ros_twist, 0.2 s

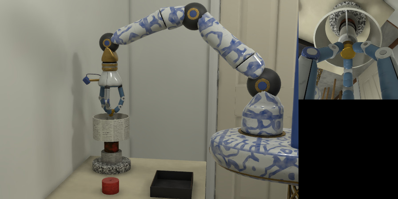R 614 56 234, 0 -1 -100, 18 -98 1, 21, tips 0 -18 146, 15 9 146, -18 10 146. Base. Camera -9 1355 489, 33 -93 -15, -94 -34 0

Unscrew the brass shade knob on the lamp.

twist: {linear: {x: 0.002, y: -0.001, z: 0.000}, angular: {x: 0.03, y: 0.00, z: 2.23}}
gripper: {position: 0.006}
thumb: {thumb_x: 0.000, thumb_y: 0.000, thumb_z: 0.000}
index: {index_x: 0.000, index_y: 0.000, index_z: 0.000}
middle: {middle_x: 0.000, middle_y: 0.000, middle_z: 0.000}
cmd_vel: {linear: {x: 0.000, y: 0.000}, angular: {z: 0.00}}
